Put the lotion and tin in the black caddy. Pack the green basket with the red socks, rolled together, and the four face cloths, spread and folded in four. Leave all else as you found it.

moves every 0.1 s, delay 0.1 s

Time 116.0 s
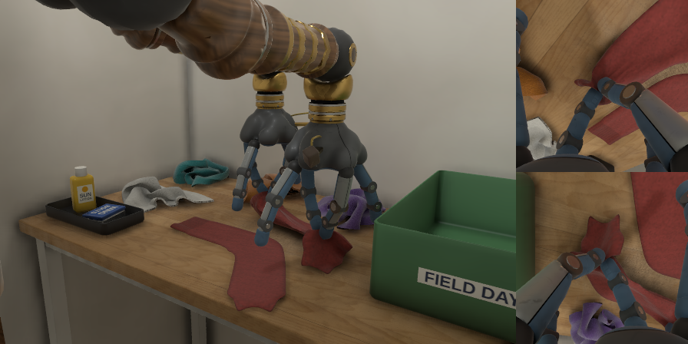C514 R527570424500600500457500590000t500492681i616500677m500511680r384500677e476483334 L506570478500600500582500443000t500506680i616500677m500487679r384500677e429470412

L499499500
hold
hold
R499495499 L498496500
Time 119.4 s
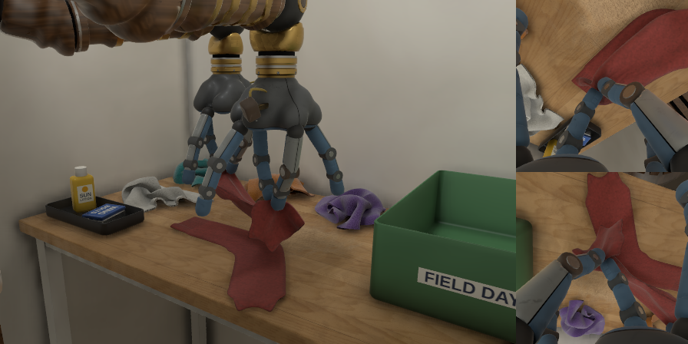C514 R506553410500600500457500590000t500492681i616500677m500511680r384500677e460479316 L484553464500600500582500443000t500506680i616500677m500487679r384500677e398481405

hold
R499501499 L499501499
R498504498 L499504498
R498506497 L499506497
R499508497 L498508496
R498510496 L498510496
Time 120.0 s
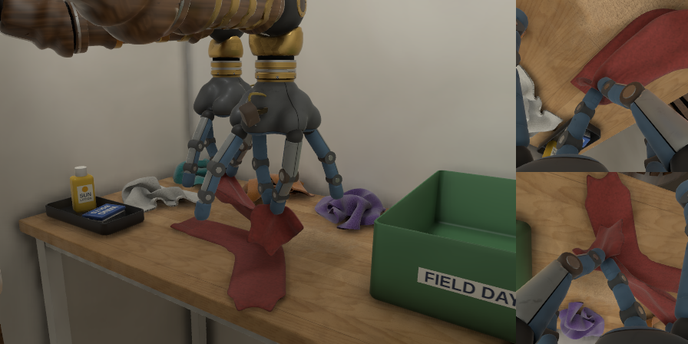C514 R505554409500600499457500590000t500492681i616500677m500511680r384500677e460479316 L484554463500600500582500443000t500506680i616500677m500487679r384500677e398481405

R497511495e495498499 L498510496
R497510495 L497510495
R496510495 L496510494
R495510494 L495510495
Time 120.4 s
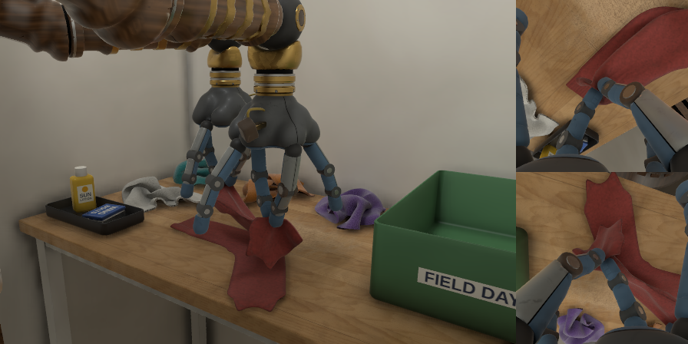C514 R505559407500600499457500590000t500492681i616500677m500511680r384500677e458478315 L483559461500600500582500443000t500506680i616500677m500487679r384500677e396481405

R494509494 L494509495
R494509495 L493509495
R494509495 L493509495
R493509495 L493509496
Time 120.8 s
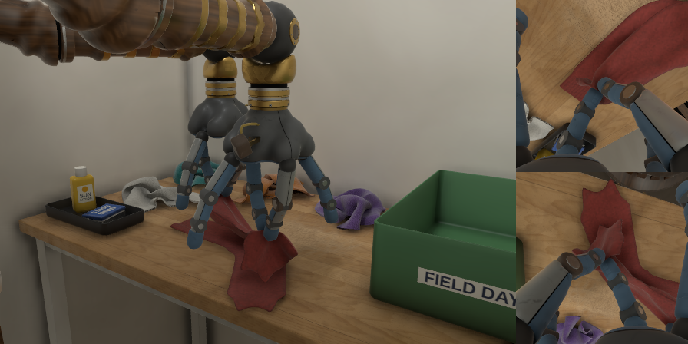C514 R503564405500600500457500590000t500492681i616500677m500511680r384500677e457478313 L481564459500600500582500443000t500506680i616500677m500487679r384500677e393482405

R493509497 L493509497
R493509498 L494509498
R493509500 L494509500
R494509502 L493509502
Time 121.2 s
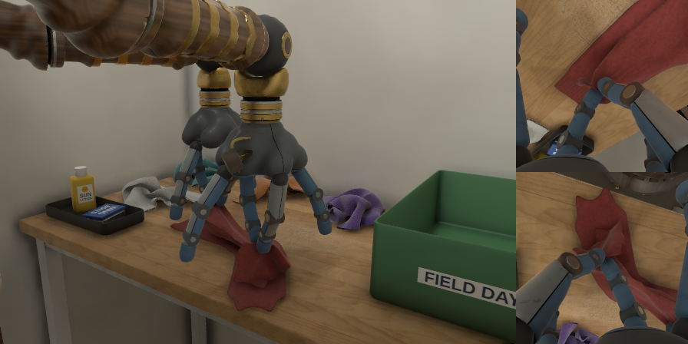C514 R500568404500600499457500590000t500492681i616500677m500511680r384500677e456477312 L479568458500600500582500443000t500506680i616500677m500487679r384500677e390482405

R494509503 L493509503
R493509503 L494509503
R493509503 L494509504
R494509504 L494509504
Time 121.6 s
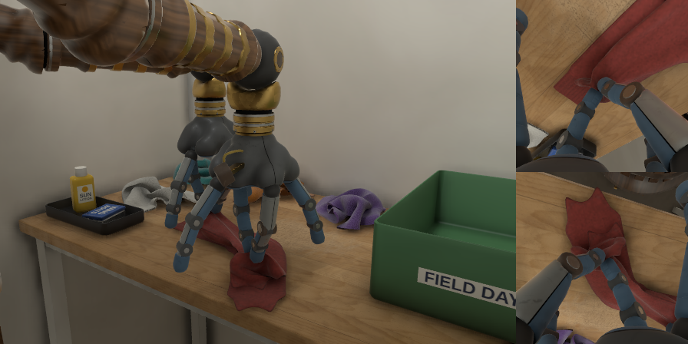C514 R497573405500600499457501590000t500492681i616500677m500511680r384500677e457477313 L476573459500600500582500443000t500506680i616500677m500487679r384500677e389482405

R494509504 L494509504
R495508505 L494509504
R494509505 L494508505
R494508505 L495507505
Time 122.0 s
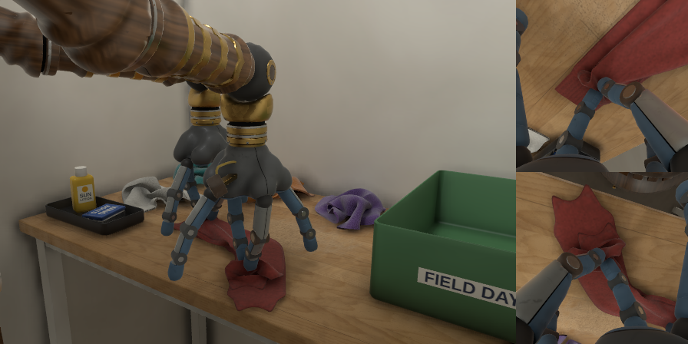C514 R495577407500600499457501590000t500492681i616500677m500511680r384500677e458478315 L473577461500600500582500443000t500506680i616500677m500487679r384500677e389482405

R495507504 L495507504
R497504503 L496505503
R498503502 L498503503
R498502501 L499501501
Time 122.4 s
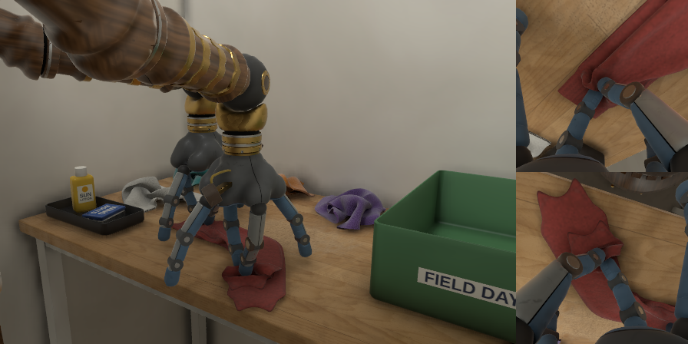C514 R493580410500600499457501590000t500492681i616500677m500511680r384500677e459479316 L472580464500600500582500443000t500506680i616500677m500487679r384500677e389482406

R499500500
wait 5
R500500499
hold
hold
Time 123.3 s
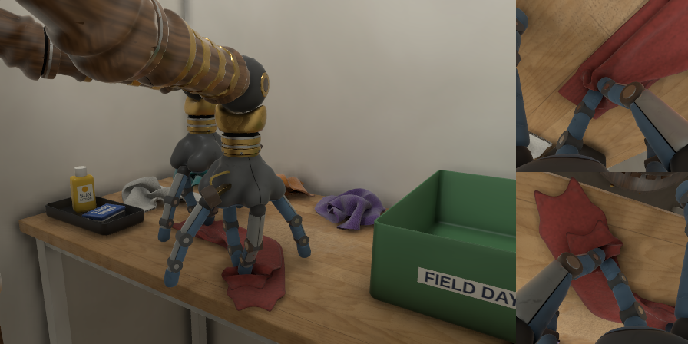C514 R493581410500600500457500590000t500492681i616500677m500511680r384500677e460479317 L471581464500600500582500443000t500506680i616500677m500487679r384500677e390482406

R500501500 L499501499
R500502500 L499502499
L499502500
R499501499
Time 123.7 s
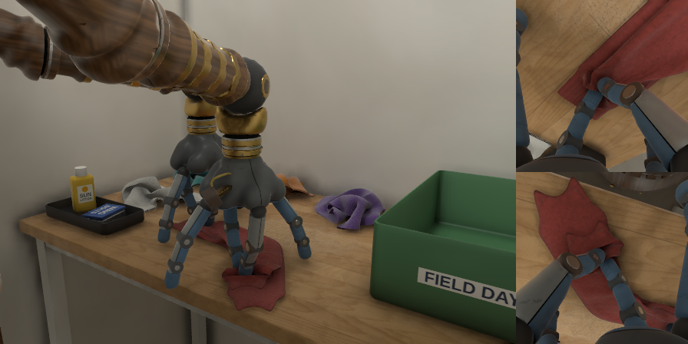C514 R493581410500600500457500590000t500492681i616500677m500511680r384500677e460479317 L471581464500600500582500443000t500506680i616500677m500487679r384500677e390482406

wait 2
R500500498t500528482m500464474 L498500500m500534475
R500500497t500517488i508500496m500476482r492500496 L497500501t500485489i507500496m500523483r492500496
R500500497t500496496i517500491m500500494r483500491 L497501501t500507496i519500489m500501494r483500491
R501500496t500481499i525500485m500519500r475500485 L497501501t500520499i522500486m500485499r472500482
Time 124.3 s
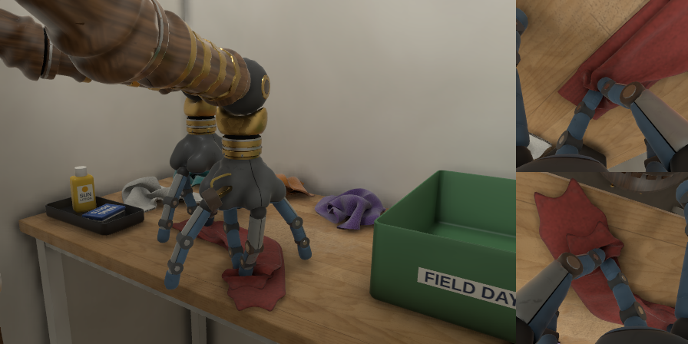C514 R493582410500600500457500590000t500492681i617500676m500511680r383500676e460479317 L471581464500600500582500443000t500506680i617500676m500487679r383500677e390482406

Rt500479500i517500489m500520500r483500489 L496500501t500521501i517500489m500481501
R500499497t500481500i514500489m500518502r486500489 L497499501t500522501i512500491
R500499497t500491500m500507501 L497499501t500515500i508500494m500492502r495500496
R501500497t500497500 L497499501t500510499i506500495m500498501
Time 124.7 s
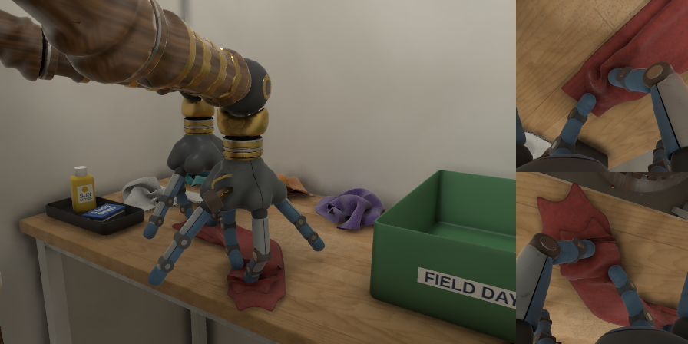C514 R493582408500600500457500590037t500472679i641500662m500528678r359500662e459479316 L470582465500600500582500443036t500528679i640500662m500472678r356500660e389482406

R501500497t500501500 L497499502t500504500
R500499497t500505499i499500501m500495498r501500501 L497500502t500496501i501500499
R500499497t500507497i494500505m500490495r506500505 L497500501t500493501r498500498
R500500496i492500507m500492496r508500507 L497499501
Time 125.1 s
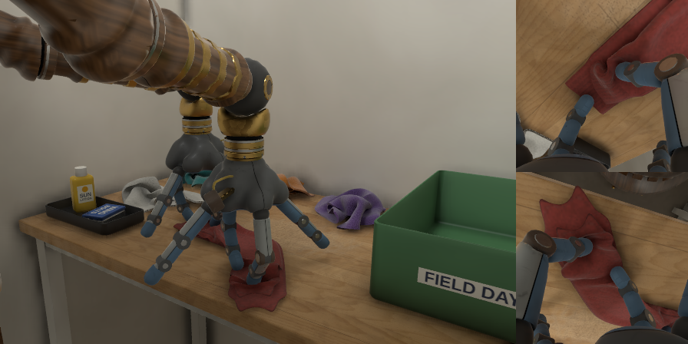C514 R494581407500600500457500590039t500471678i646500658m500529679r354500658e459478315 L469582466500600500582500443046t500536678i646500657m500470679r356500659e388482406

R500500496t500502499i492500506m500497499r508500506 L497499501t500496500
R500500497t500495503i505500496m500507504r495500496 L497500501
hold
Lr497500497
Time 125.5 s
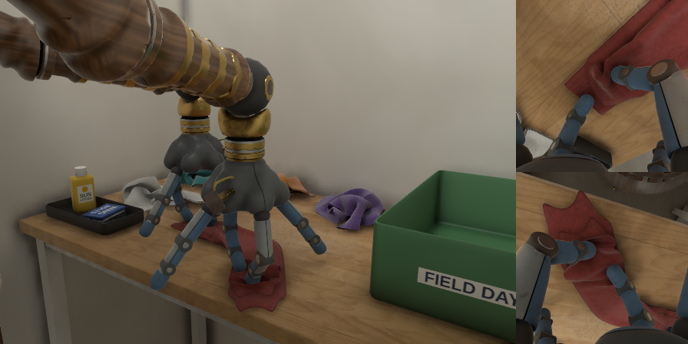C514 R494582406500600500457500590030t500474677i639500663m500524676r361500663e458478314 L468582467500600500582500443040t500529679i646500658m500470679r356500660e388482406

hold
Ri502500498r498500498
Rt500499500
hold
Rt500497500m500503500
R499499498500502500500t500490500i503500497m500509500r497500497
R499499496500504500500t500486500m500514500
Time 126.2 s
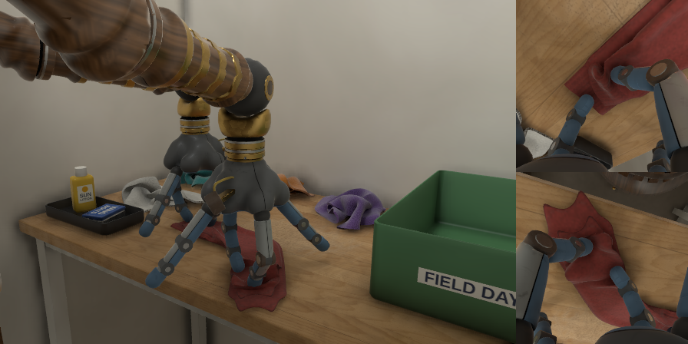C514 R494582406500600500457500590041t500469679i644500660m500530679r356500660e458478314 L468582467500600500582500443040t500529679i646500658m500470679r356500660e388482406

R499500495500505500500t500487500m500514500
R499500496500505500500t500492500 Lt500500499
R499500496500505500500t500495500
R499500496500504500500 Lt500501500
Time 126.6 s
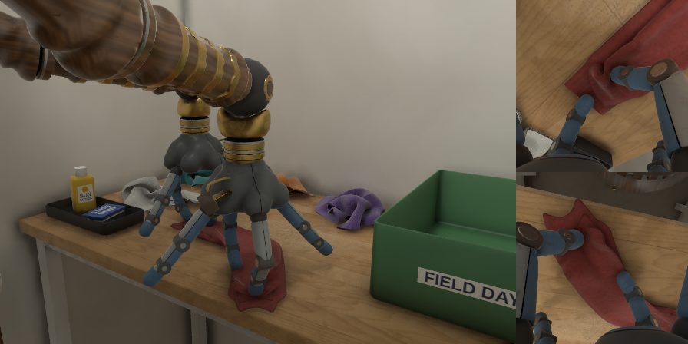C514 R494582404500600499464500593070t500455678i644500660m500544679r356500660e457478314 L468582467500600500582500443040t500529678i646500658m500470679r356500660e388482406

R498499496500504500500e502500495
R498499496500505500500t500498501e504500494
R499500496500505500500t500500501e501499496
R499500496500505500500t500501500
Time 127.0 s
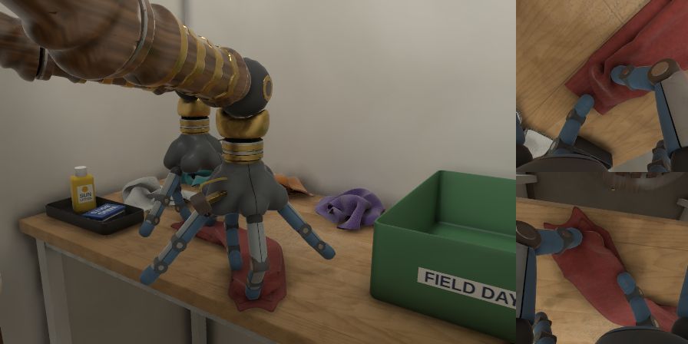C514 R494582403500600499471500596074t500452679i644500660m500545679r356500660e457477312 L468582467500600500582500443040t500530679i646500658m500470679r356500660e388483406

R499500496500505500500
R499499497500504499500
R499499498500502499500t500501500
R499500499500501500500
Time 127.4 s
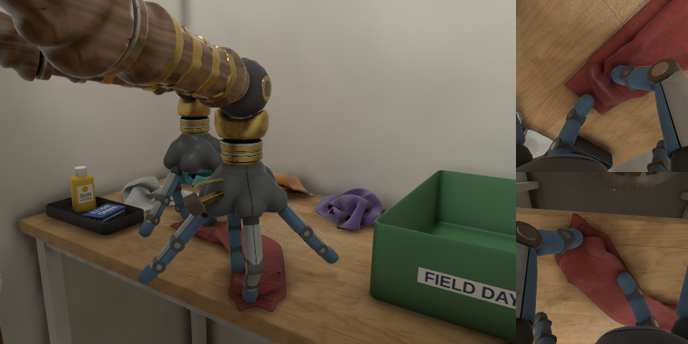C514 R493582402500600499477501597072t500454679i644500660m500546679r356500660e456477311 L468582467500600500582500443040t500530679i646500658m500470679r356500660e388482406

hold
hold
R500496499t500503500i502500498m500498500r498500498 L499493499
R499491499t500508500m500492500 L499486499
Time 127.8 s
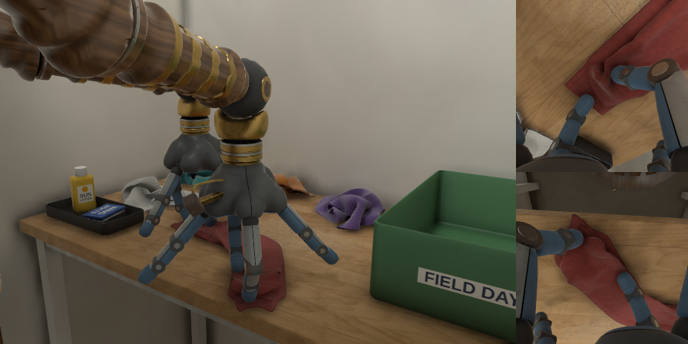C514 R493582402500600499478501598071t500454679i644500660m500546679r356500660e456477311 L468581467500600500582500443040t500530679i646500658m500470679r356500660e388482406

R499487499t500512500m500488500 L499480499
R499485499t500507500m500492500 L500474499
R500484498500501500500t500509496i502500499m500487495r498500498 L500470500500501500500
R500483497500503500500t500502500i503500497m500498500r497500497 L499468501
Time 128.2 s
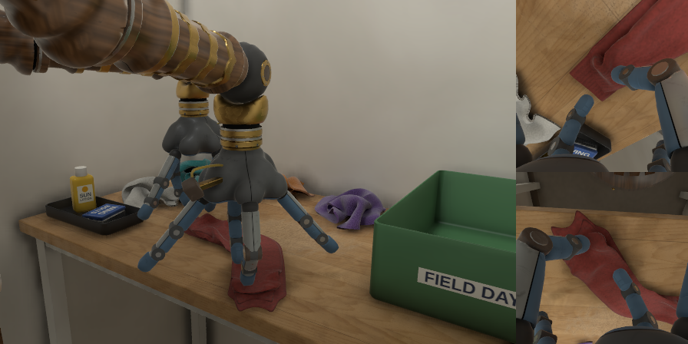C514 R493577401500600499478501598051t500465679i643500661m500536679r357500661e455476310 L468573467501600500582500443040t500530679i646500658m500470679r356500660e385483406

R501485494500504500500t500503499m500496499 L497470504500504501500
R502487492500506500500t500509497i497500503m500487495r499500499e499498492 L495473508500508501500
R502489490500508500500t500500501i501500499m500501501r496500496e503498489 L493477513499511500500
R502490488500508500500t500501500i499500500m500498499r496500497e499497490 L492480515499514500500
